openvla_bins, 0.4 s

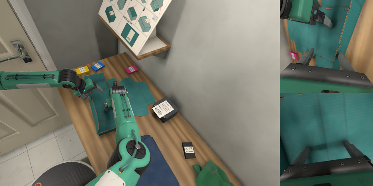R -151 85 890, -21 40 89, 91 -26 33, 108. L -265 7 841, 34 36 87, -86 50 12, 78. Base. Camera 803, 13 -58 -81

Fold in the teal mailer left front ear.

127 128 128 128 128 128 255 63 119 116 120 114 137 43 128 128 128
